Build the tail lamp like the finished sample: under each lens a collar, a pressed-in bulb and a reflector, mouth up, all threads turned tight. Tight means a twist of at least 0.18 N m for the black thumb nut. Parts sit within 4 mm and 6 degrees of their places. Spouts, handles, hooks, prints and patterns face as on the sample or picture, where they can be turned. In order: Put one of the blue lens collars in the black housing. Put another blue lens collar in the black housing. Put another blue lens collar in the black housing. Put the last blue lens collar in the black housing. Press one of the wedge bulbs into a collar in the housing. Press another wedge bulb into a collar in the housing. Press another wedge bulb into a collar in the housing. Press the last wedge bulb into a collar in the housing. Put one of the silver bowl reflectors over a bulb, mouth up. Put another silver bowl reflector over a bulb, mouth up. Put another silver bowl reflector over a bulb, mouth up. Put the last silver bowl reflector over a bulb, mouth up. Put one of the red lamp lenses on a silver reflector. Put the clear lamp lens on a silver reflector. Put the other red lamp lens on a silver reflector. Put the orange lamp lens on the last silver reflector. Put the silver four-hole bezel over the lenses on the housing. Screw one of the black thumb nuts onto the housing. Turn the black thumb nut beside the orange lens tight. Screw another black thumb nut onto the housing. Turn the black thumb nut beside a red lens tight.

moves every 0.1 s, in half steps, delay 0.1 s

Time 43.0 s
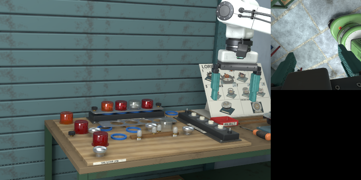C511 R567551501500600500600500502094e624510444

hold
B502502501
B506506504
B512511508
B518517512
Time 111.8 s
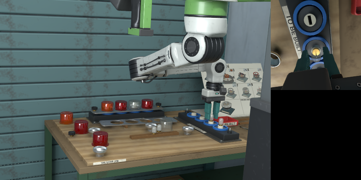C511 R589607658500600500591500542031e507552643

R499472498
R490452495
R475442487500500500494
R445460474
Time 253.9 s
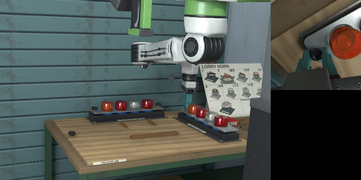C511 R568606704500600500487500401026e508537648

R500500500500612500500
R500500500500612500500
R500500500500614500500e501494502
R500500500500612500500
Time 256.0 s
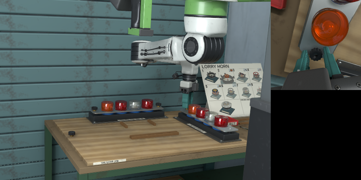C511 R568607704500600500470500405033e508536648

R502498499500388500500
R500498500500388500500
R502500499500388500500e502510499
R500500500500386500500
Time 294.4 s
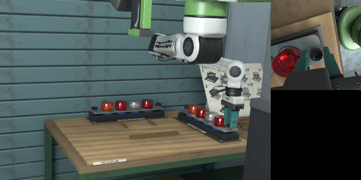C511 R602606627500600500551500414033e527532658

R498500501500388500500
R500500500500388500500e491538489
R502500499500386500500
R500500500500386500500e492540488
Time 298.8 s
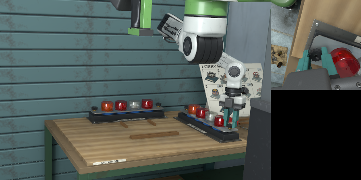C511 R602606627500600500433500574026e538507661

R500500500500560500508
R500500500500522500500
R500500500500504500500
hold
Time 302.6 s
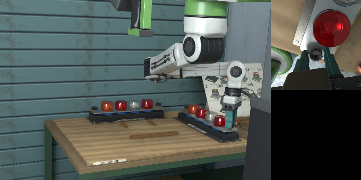C511 R602606627500600500554500584034e523553651

hold
hold
hold
hold
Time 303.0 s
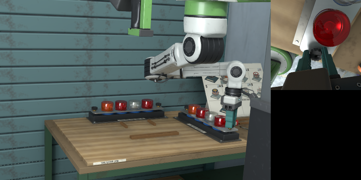C511 R602606627500600500555500584026e523553651

R500498500500506500500
R500498500500542500500
R500498500500580500500e502462514
R500500500500602500500
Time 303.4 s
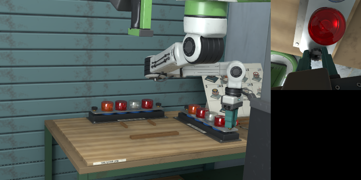C511 R602606627500600500577500564026e524549653

R500500500500610500500e507450517
R500500500500612500500
R500500500500614500500
R500500500500614500500e509458513
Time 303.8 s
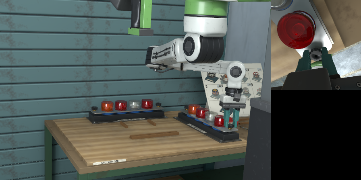C511 R602606627500600500599500487026e525539656

R500498500500612500500
R500500500500612500500e515456511
R500500500500614500500
R500500500500614500500e511460509
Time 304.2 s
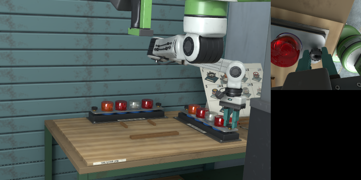C511 R602606627500600500557500418026e528530658

R500500500500612500500
R500500500500612500500e514464507
R500498500500612500500
R500500500500614500500e515464505
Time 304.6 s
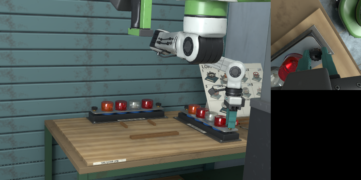C511 R602606627500600500478500403026e531523660

R500500500500614500500
R500500500500612500500
R500500500500612500500e511468504
R500500500500614500500
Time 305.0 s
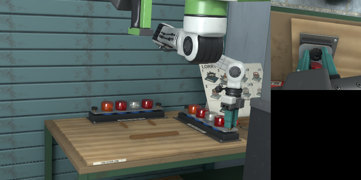C511 R602606627500600500413500451026e534516660

R500500500500614500500
R500500500500612500500e517470501
R500500500500612500500
R500500500500614500500
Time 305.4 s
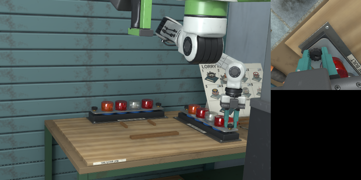C511 R602607627500600500405500532026e537510661

R500500500500612500500e514472501
R500500500500608500500
R500498500500598500510
R500498500500562500507
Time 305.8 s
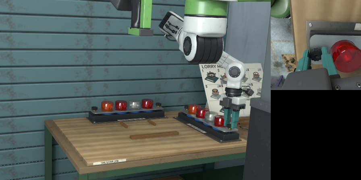C511 R602607627500600500455500589026e540505661

hold
hold
hold
R500500500
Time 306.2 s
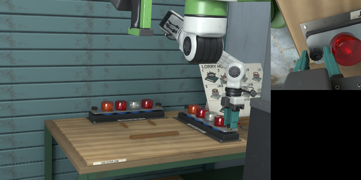C511 R602606627500600500464500593033e540505661

hold
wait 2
R500500500500458500500e502506499
R500500500500416500500
R500498500500396500500
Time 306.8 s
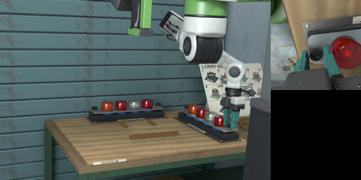C511 R602607627500600500431500572033e539507661

R500498500500390500500e489522499
R499500498500388500500
R500500500500388500500e489522499
R500500500500386500500
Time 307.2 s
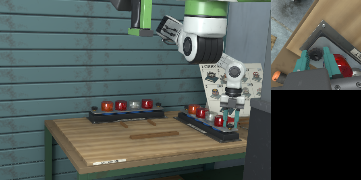C511 R602606627500600500400500509033e536512661

R500500500500386500500
R500500500500388500500e487530498
R500500500500388500500
R502498499500386500500e490526498
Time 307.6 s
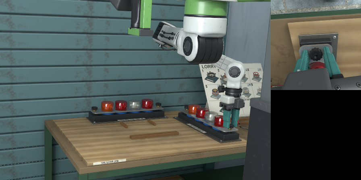C511 R602607627500600500427500432033e532518660

R499498498500386500500
R500500500500388500500e486530496
R500500500500388500500
R500500500498388501500e492534494
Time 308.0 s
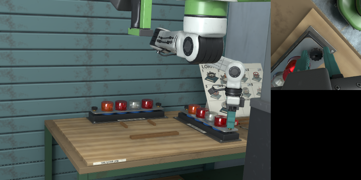C511 R602606627500600500501500400033e529525659

R502500499498388501500
R500500500500386500500e491534492
R500500500500386500500
R500498500500388500500
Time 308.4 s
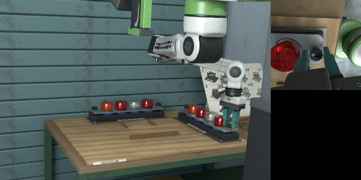C511 R602606627500600500575500434033e527533658

R500500500500388500500e491540489
R500500500500388500500
R500500500500388500500e492538488
R502500499500386500500
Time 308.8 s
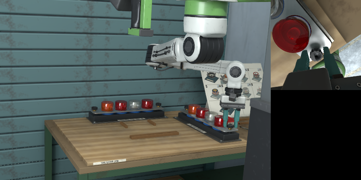C511 R602606628500600500599500511033e524541655

R500500497500388500500
R500500500500392500500e494544484
R500498500501402502500
R500498500501440502500
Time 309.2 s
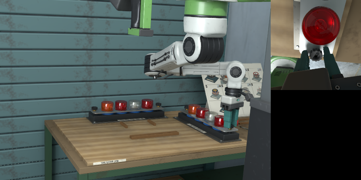C511 R602606627500600500562500578033e523551652

R499500498500478500500
R500500500
R502500499500500500482
hold
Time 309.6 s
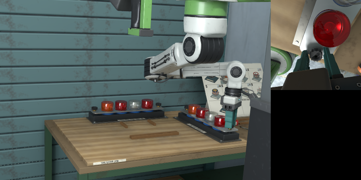C511 R602607627500600500554500584033e523552651

hold
hold
hold
hold
R500500500500508500500
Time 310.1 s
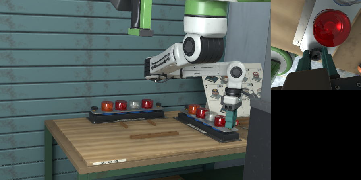C511 R602607627500600500554500584026e523552651

R500500500500542500500
R500500500500580500500e500460516
R500500500500602500500
R500500500500610500500e505452517
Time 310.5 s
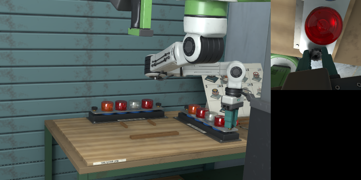C511 R602607627500600500583500556026e524546654

R500500500500612500500
R500500500500614500500e508454515
R500500500500614500500
R500500500500612500500e511456512
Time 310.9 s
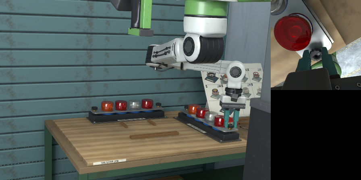C511 R602607627500600500597500477026e526536657

R500500500500612500500
R500500500500614500500
R500500500500614500500e512462508
R500500500500612500500
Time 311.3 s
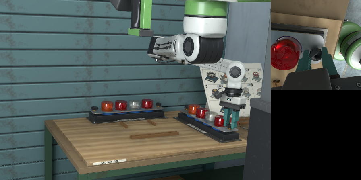C511 R602607627500600500548500412026e528528659

R500500500500612500500e514464507
R500500500500612500500
R500500500500614500500e515466505
R500500500500614500500
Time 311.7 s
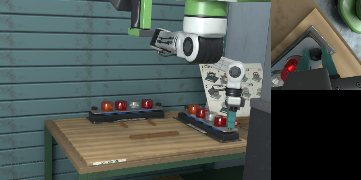C511 R602607627500600500468500405026e531521660

R500500500500612500500e514466504
R500500500500612500500
R500500500500614500500e515470502
R500500500500614500500
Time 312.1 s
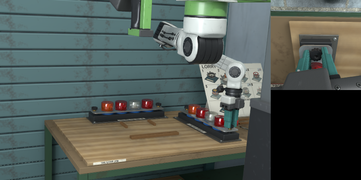C511 R602607627500600500408500460026e534514661

R500500500500612500500e517470501
R500500500500612500500
R500500500500614500500e514472501
R500500500500612500500
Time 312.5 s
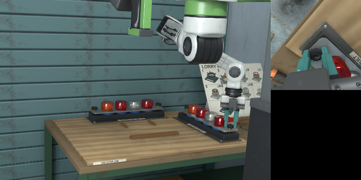C511 R602607627500600500409500541026e538508661

R500500500500608500500e516476500
R500500500500598500510
R500500500500562500507
hold
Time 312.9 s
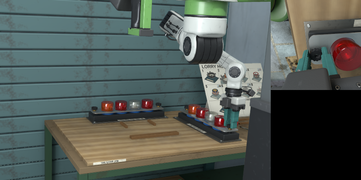C511 R602607627500600500463500593026e540505661

hold
hold
hold
hold
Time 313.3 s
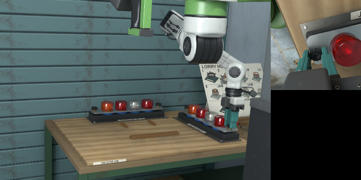C511 R602607627500600500464500593029e540505661

hold
hold
hold
R500498500500458500500
R500498500500416500500e492516499
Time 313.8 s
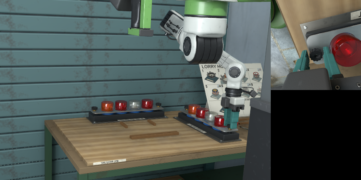C511 R602607627500600500454500589033e540505661

R500500500500396500500
R500500500500390500500e484520500
R500500500500388500500
R500500500501388502500e490522501
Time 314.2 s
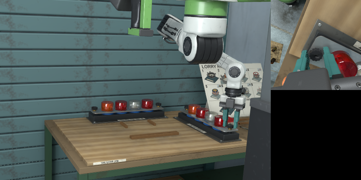C511 R602607627500600500404500529033e537510661

R502500499500388500500
R500498500500386500500e487526498
R500500500500386500500
R500500500500388500500
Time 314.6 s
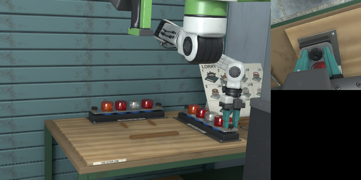C511 R602607627500600500414500448033e533516660

R500500500500388500500e487530498
R500498500501388502500
R502500499501386502500e492526499
R500500500500386500500
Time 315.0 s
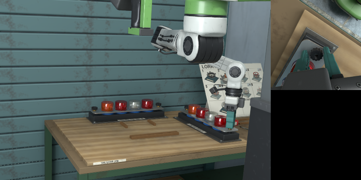C511 R602607627500600500481500402033e531522660

R500498500500388500500
R499500498500388500500e488538492
R502500499500388500500
R500500500500388500500e488534492
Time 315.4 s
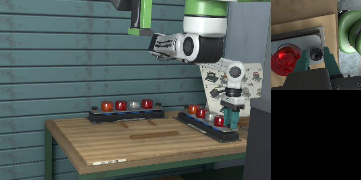C511 R602607627500600500559500419033e528531658

R500500500500386500500
R500500500500386500500e489536491
R500500500500388500500
R500500500500388500500
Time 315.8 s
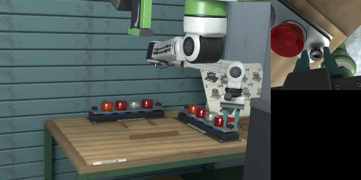C511 R602607627500600500599500490033e525539656

R502500499500388500500e491544487
R500500500500388500500
R500498500500392500500
R499498498500402500500e497540484
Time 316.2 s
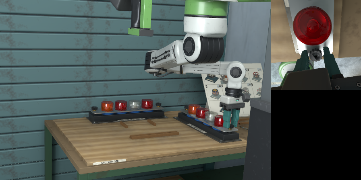C511 R602607628500600500575500566033e523549652

R502500499501440502500
R502500499500478500500
R500500500500496500500
R500500500500500500482
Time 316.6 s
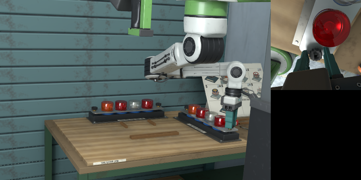C511 R602607627500600500554500584033e523552651

R500500500
hold
hold
hold
hold
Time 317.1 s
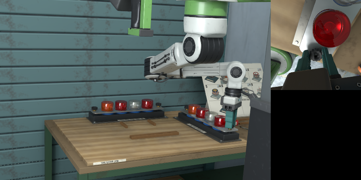C511 R602607627500600500555500584026e523552651

R500498500500508500500
R500498500500542500500
R500500500502580499500e506462513
R500500500502602499500
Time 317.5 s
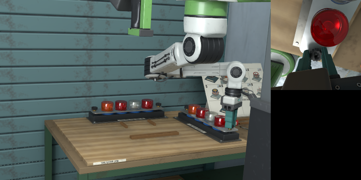C511 R602607627500600500571500571026e524548653

R500500500500610500500e507452517
R500500500500612500500
R500500500500612500500e508454515
R500500500500612500500
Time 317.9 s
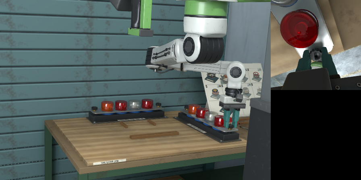C511 R602607627500600500599500487026e525538656

R500500500500614500500e511456512
R500500500500614500500
R500500500500612500500e511462509
R500500500500612500500
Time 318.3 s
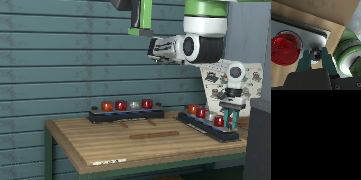C511 R602607627500600500557500418026e528530659

R500500500500614500500e512460508
R500500500500614500500
R500500500500612500500
R500500500500612500500e515466505
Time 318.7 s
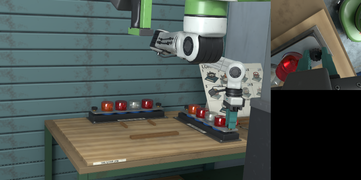C511 R602607627500600500488500401026e531523660

R500500500500614500500
R500500500500614500500
R500500500500612500500e515470502
R500500500500612500500
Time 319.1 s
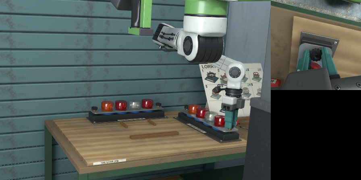C511 R602607627500600500413500451026e534516661

R500500500500614500500e517470501
R500500500500614500500
R500500500500612500500e514472501
R500500500500612500500
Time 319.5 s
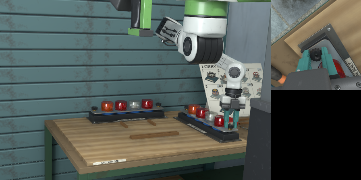C511 R602607627500600500402500522026e537510661

R500500500501612502500e520474501
R500500500500608500500
R500498500500598500510e517476498
R500498500500562500508
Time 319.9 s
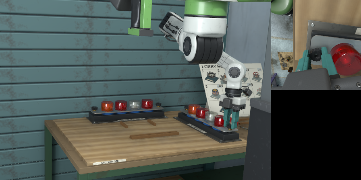C511 R602607627500600500448500585026e540505661

hold
hold
R500500500500500500500
hold
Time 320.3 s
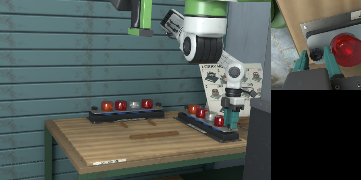C511 R602607627500600500465500594034e541504661

hold
hold
R500498500500458500500
R500498500500416500500
R500500500500396500500e487520501
